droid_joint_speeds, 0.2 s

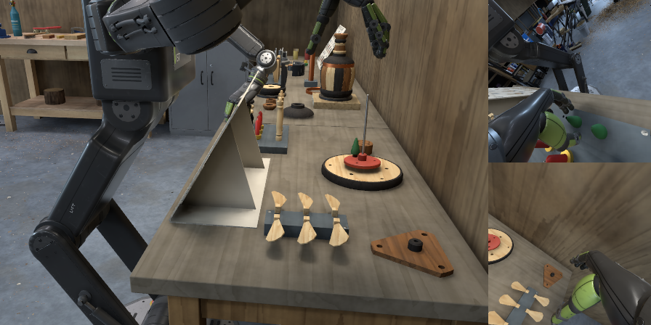R joints 98 54 -66 120 -104 98 -119, 448 -202 375, 0 0 -100, 100 0 0, 96, tips 15 -12 123, 21 106 124, 4 106 125, -13 107 122, -28 104 102. L joints 46 95 -81 115 113 -75 -125, 183 391 60, -1 0 -100, 70 71 -1, 43, tips 15 -18 124, 24 -76 126, 7 -76 126, -10 -40 66, -21 -39 59. Torso joints 453. Base. Camera 362 -1007 464, -11 93 -36, 99 12 1

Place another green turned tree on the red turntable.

[0.00, 0.00, 0.00, 0.00, 0.00, 0.00, 0.00, 0.00, 0.000, 0.000, 0.000, 0.000, 0.000, 0.000, 0.000, 0.000, 0.000, 0.000, 0.000, 0.000, 0.000, 0.000, 0.000, -0.06, -0.09, -0.06, -0.09, -0.04, 0.09, -0.05, 0.55, 0.000, 0.000, 0.000, 0.000, 0.000, 0.000, 0.000, 0.000, 0.000, 0.000, 0.000, 0.000, 0.000, 0.000, 0.000, 0.000, 0.000, 0.000, 0.00]
